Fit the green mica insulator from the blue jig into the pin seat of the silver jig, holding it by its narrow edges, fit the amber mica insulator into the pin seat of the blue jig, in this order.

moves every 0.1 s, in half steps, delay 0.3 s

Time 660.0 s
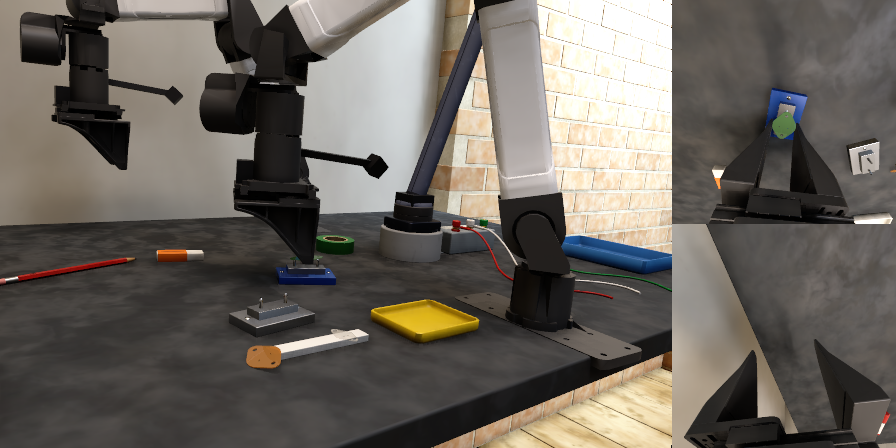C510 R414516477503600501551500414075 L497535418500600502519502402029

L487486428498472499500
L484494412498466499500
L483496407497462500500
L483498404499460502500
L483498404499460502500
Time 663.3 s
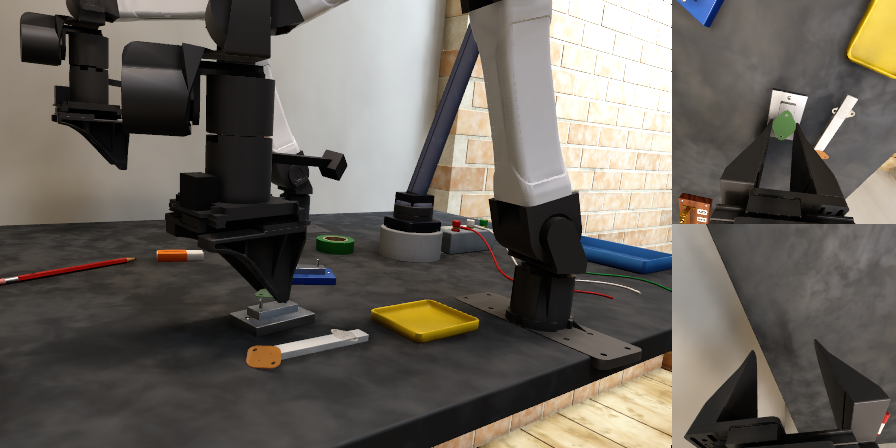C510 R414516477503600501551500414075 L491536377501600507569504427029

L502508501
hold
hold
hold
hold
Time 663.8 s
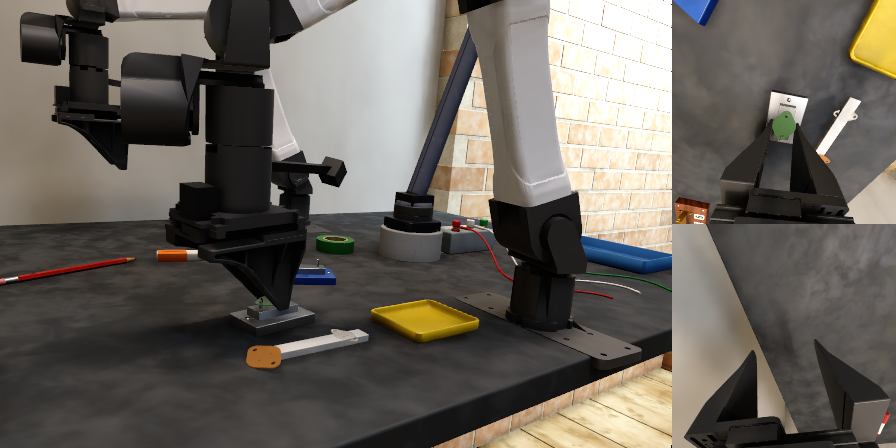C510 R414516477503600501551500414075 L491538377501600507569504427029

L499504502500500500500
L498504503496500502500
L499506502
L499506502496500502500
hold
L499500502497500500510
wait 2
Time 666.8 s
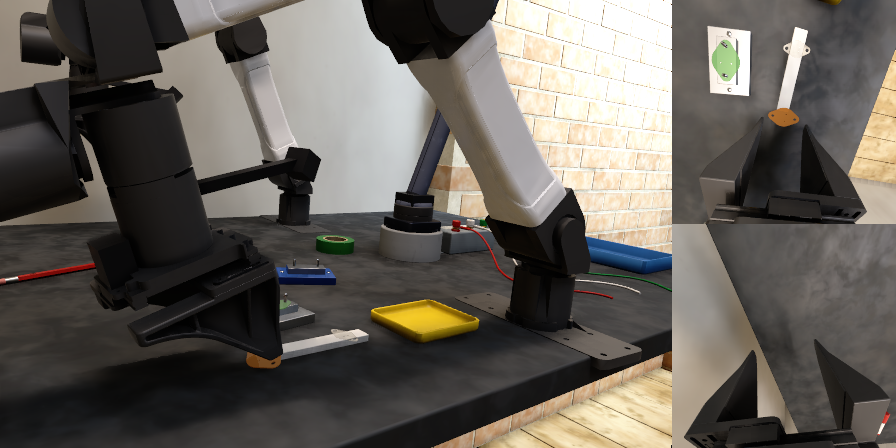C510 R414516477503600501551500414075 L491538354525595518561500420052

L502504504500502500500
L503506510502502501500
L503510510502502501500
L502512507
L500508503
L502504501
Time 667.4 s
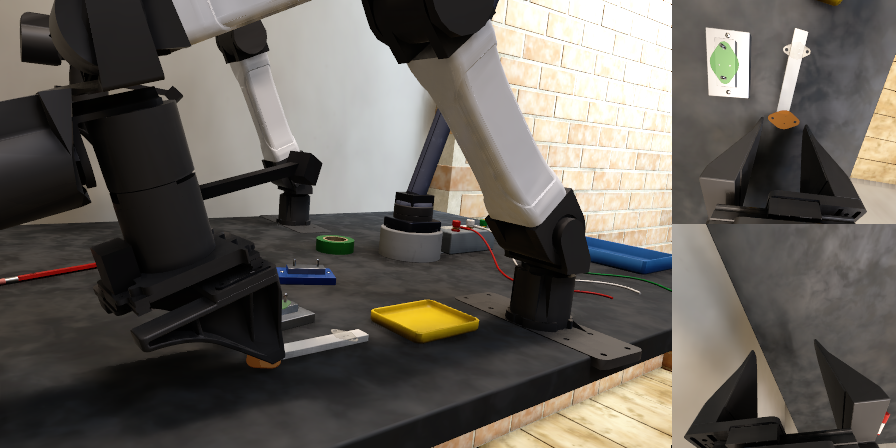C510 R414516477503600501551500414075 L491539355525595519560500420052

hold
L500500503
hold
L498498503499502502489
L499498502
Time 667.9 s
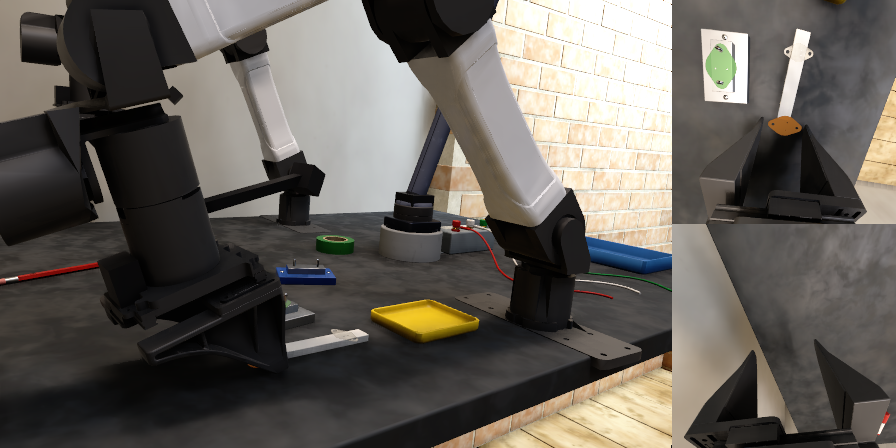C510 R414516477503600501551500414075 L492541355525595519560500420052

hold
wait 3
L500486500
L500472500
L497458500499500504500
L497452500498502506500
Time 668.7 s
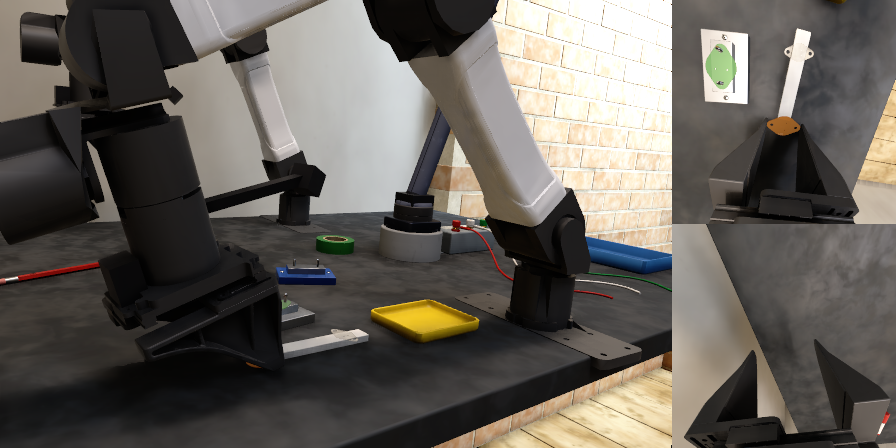C510 R414516477503600501551500414075 L492541355525595519560500420041

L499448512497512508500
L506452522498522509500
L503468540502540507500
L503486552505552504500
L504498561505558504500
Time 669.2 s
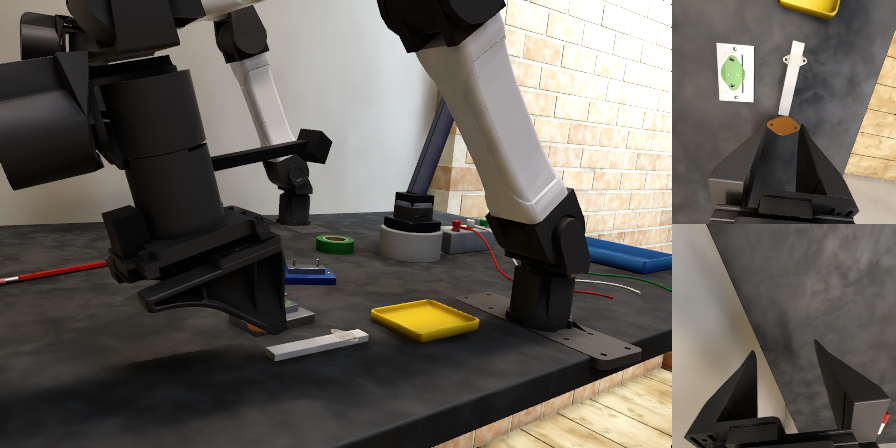C510 R414516477503600501551500414075 L492533356523596517558501418041

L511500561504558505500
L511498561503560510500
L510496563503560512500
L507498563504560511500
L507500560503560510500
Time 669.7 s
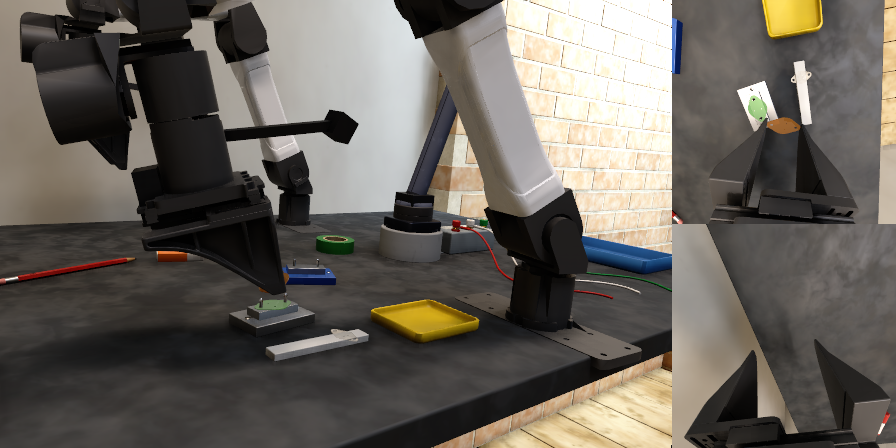C510 R414516477503600501551500414075 L493529369524596511520506402041

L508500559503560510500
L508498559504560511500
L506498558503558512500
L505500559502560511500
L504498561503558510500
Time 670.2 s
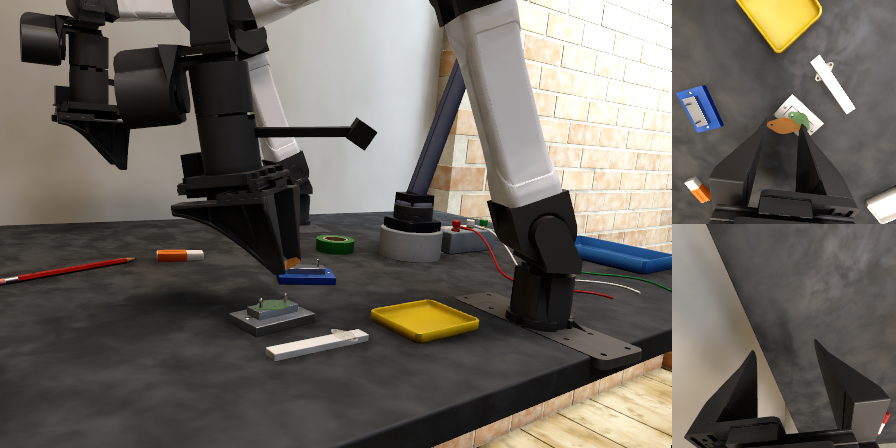C510 R414516477503600501551500414075 L494529384518598503468509406041

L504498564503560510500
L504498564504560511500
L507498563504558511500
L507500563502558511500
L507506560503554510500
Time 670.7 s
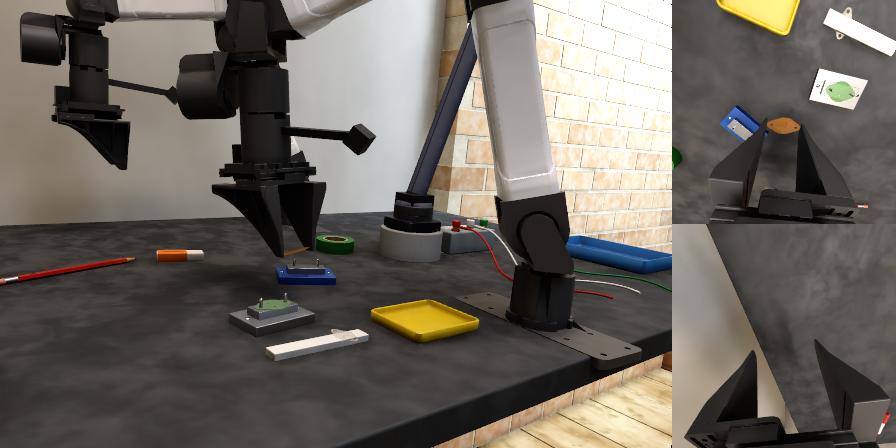C510 R414516477503600501551500414075 L495529400510600499425507434041

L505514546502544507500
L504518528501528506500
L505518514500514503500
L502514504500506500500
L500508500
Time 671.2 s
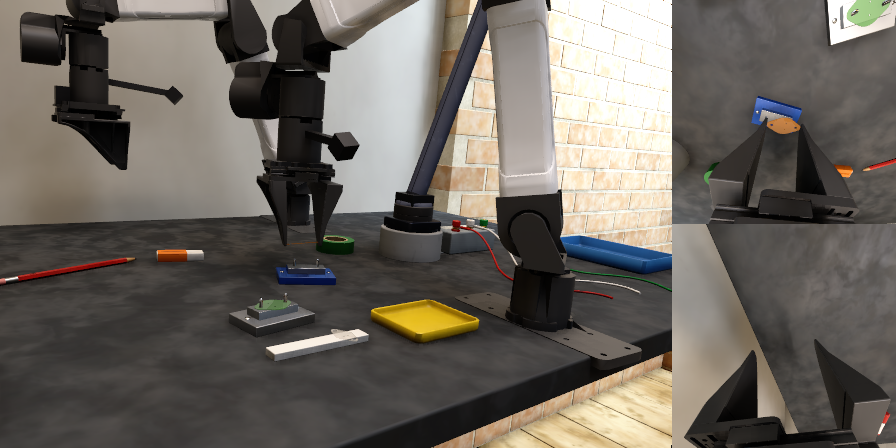C510 R414516477503600501551500414075 L496530415501600500403501474041

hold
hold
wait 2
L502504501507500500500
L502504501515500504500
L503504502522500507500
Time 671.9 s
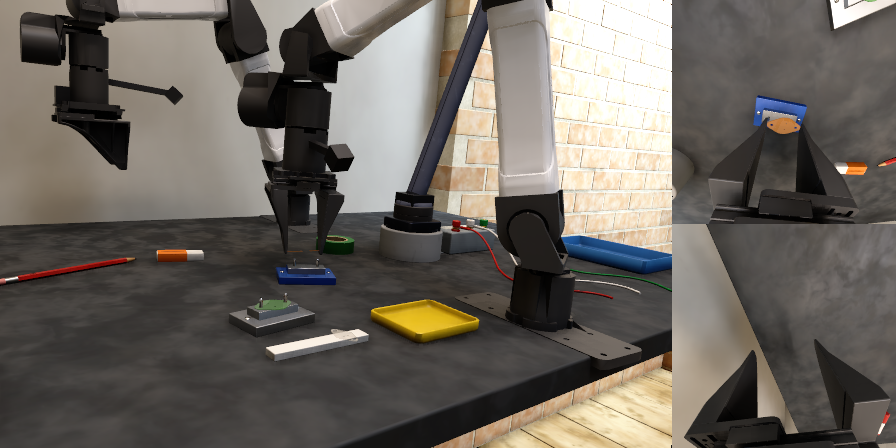C510 R414516477503600501551500414075 L496533416500600500402500480041

L503504502525500507500
L505504504521500506500
L503502502513500502500
hold
L500500500
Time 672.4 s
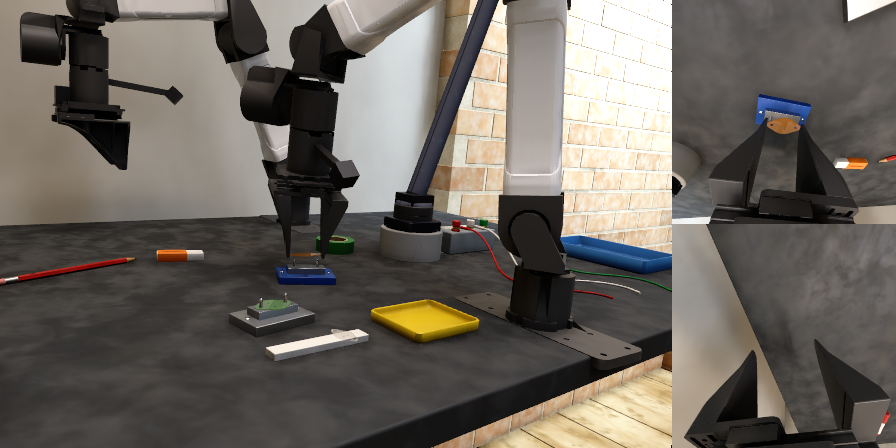C510 R414516477503600501551500414075 L497534417497599515402500480041

hold
L500500500502500501500
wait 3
L502504504500502500500
L505506506
L505506504501502498500
L503504502
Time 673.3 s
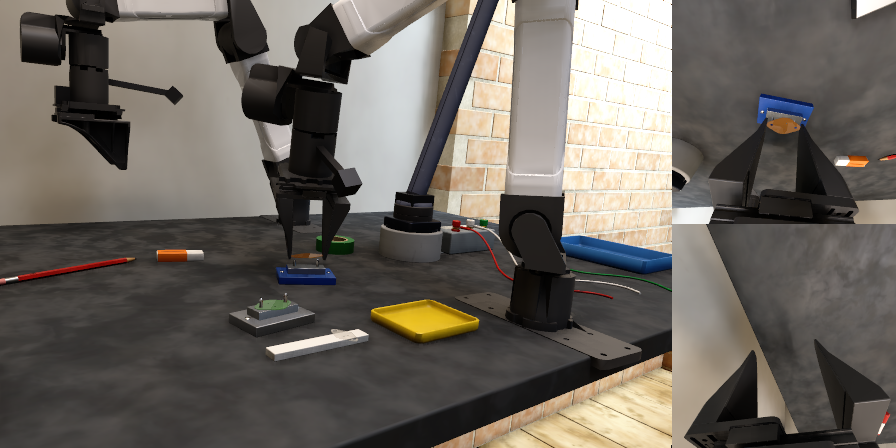C510 R414516477503600501551500414075 L497535417496598519402500480041

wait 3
L497504500
L496504499502500501500
L497504500
L497504500500500500500
hold
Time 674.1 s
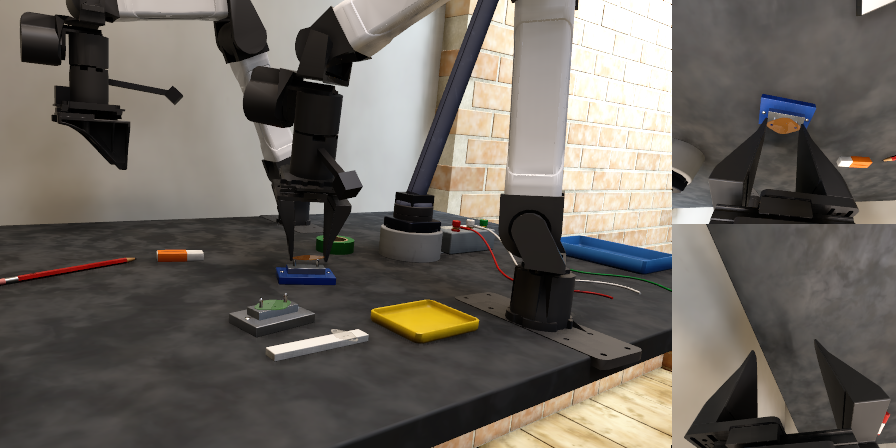C510 R414516477503600501551500414075 L498535418496598519402500481042

L497504500
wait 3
L497500500502500501500
L496498499
L496498499500500503500
L497498500
hold
hold
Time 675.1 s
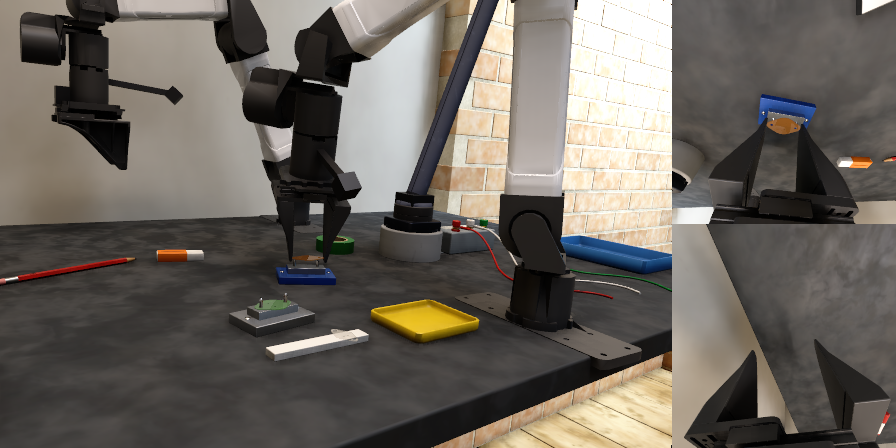C510 R414516477503600501551500414075 L497536418496598519402500481042

hold
L498502499500500500500
L500506500
L500510500500500497500
hold
L500508500
hold
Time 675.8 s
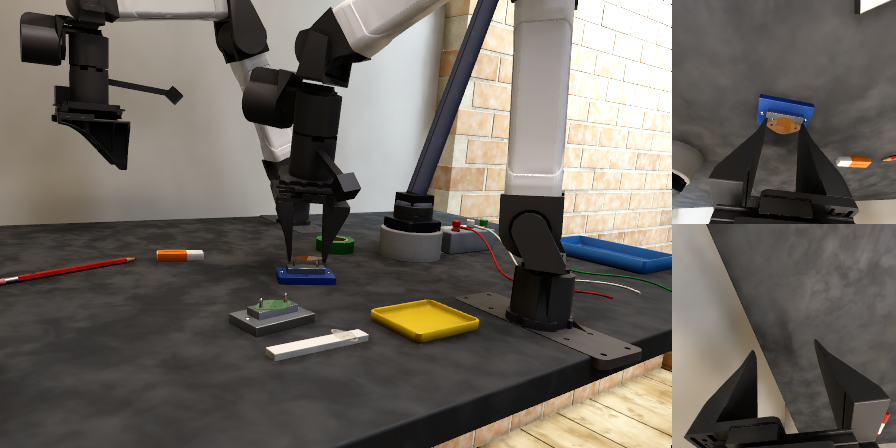C510 R414516477503600501551500414075 L497536418496598519402500481042

hold
L503504500
hold
L501504498
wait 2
L500504500494500498500
L500504500487500498500
L500502500485500496500
L500502500487500498500
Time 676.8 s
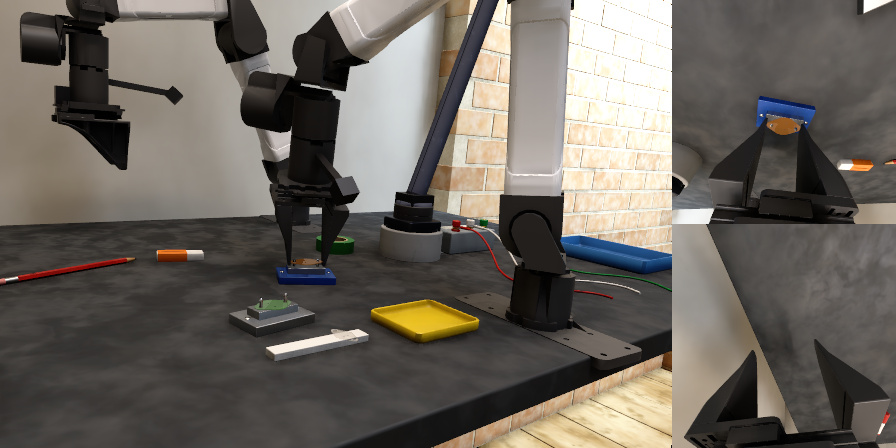C510 R414516477503600501551500414075 L497537418497598519402500481042

hold
L500502500496500499507
L499502502498500499500
hold
hold
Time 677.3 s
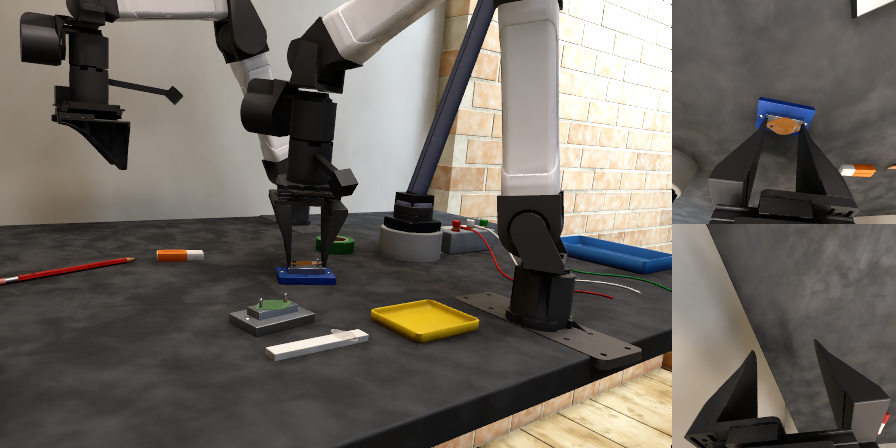C510 R414516477503600501551500414075 L497537418499599510402500481042

L500500500
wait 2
L499490502500500500500
L499480502502500501500
L500468500
L503460500
L506450499
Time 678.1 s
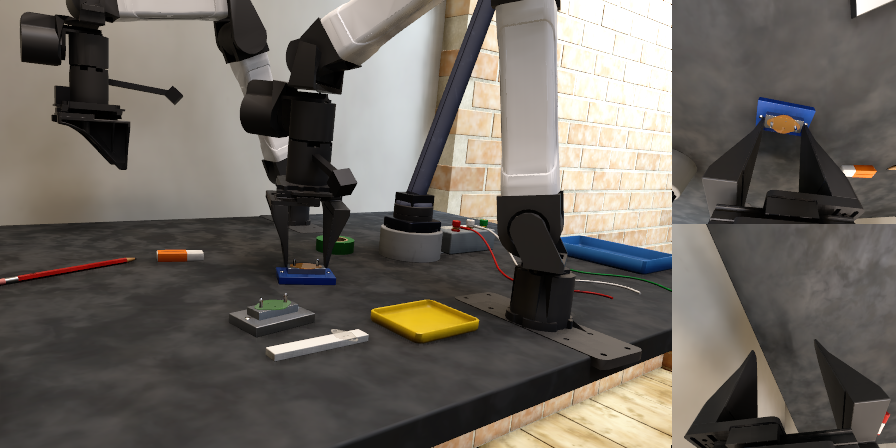C510 R414516477503600501551500414075 L497537418499600510402501481049

L507446498
L511442496
L515444494
L516452495
L514464498
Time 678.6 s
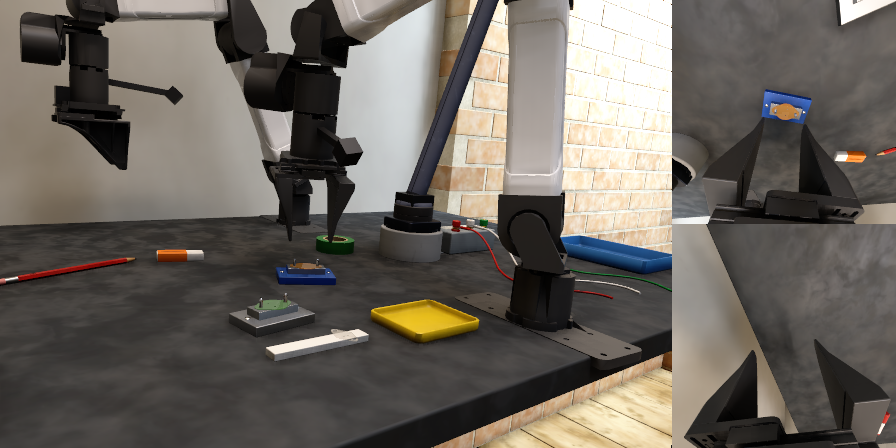C510 R414516477503600501551500414075 L498528417499599510402501481049

L508476499
L504486501
L503492502
hold
hold
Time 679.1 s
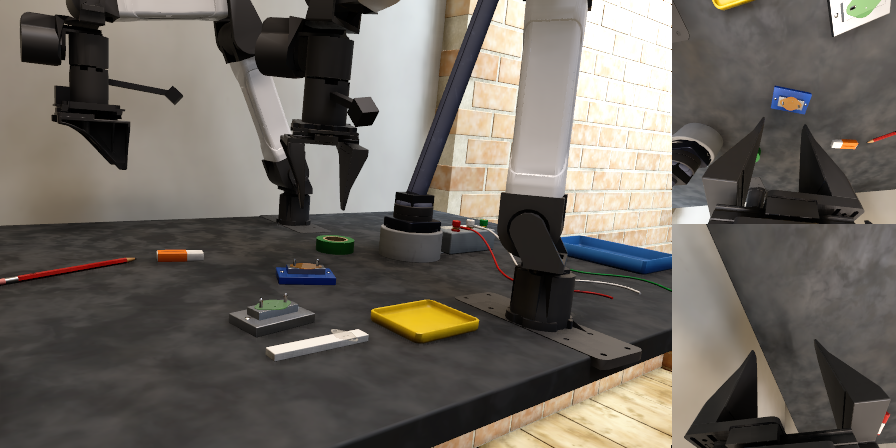C510 R414516477503600501551500414075 L501518416499599510402501481049

hold
hold
hold
hold
hold
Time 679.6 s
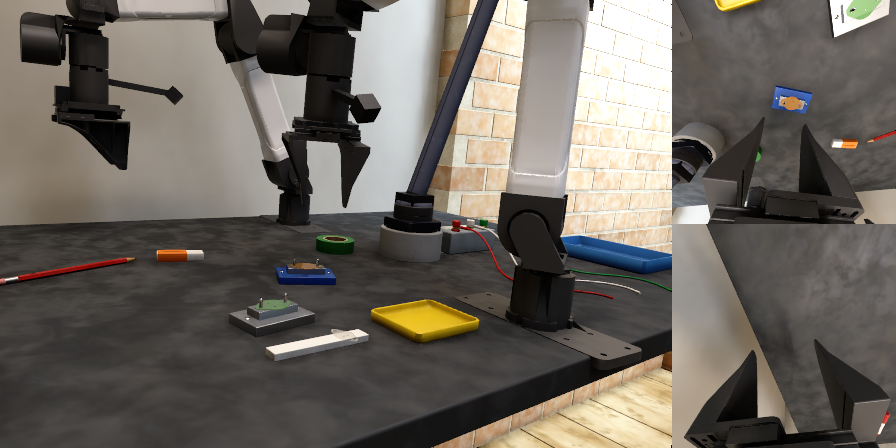C510 R414516477503600501551500414075 L502517416499599510402501481049

hold
hold
hold
hold
hold
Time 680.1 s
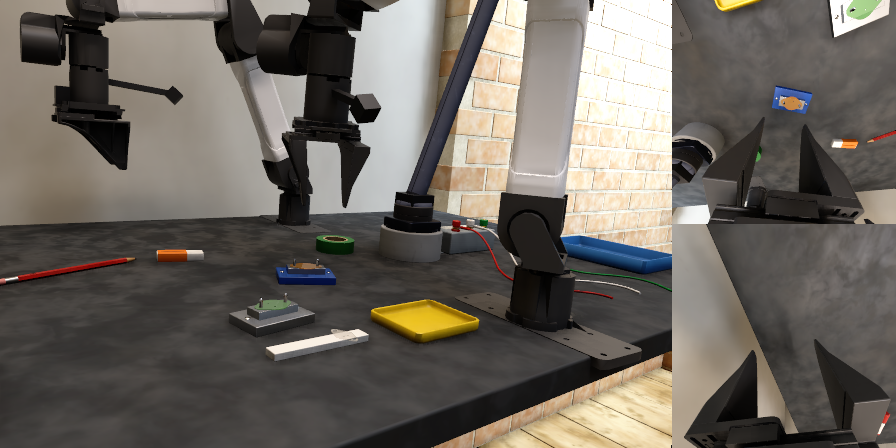C510 R414516477503600501551500414075 L502517416499599510402501481049

done
